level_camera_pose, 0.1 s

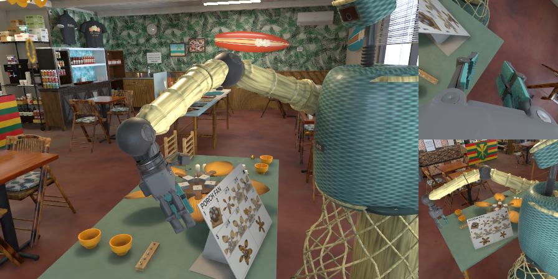R -73 387 665, 41 91 5, 11 0 -99, 50. Base. Camera 1491, -1 27 96, 100 2 0
R482597416541591505511500401050 B500500500

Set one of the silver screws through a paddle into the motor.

R481597417541591504509500400026
